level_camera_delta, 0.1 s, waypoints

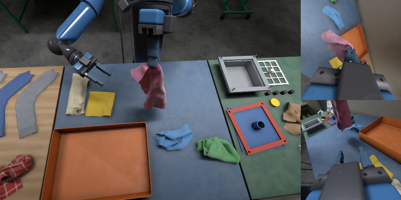R -176 535 325, 81 38 -44, -48 0 -88, 50. L 28 313 250, -1 79 -61, -48 -54 -69, 3. Base. Camera 704, 5 92 39, 100 -6 0

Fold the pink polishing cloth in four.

R503500500500500500500 L500500500500501499503 B500500500
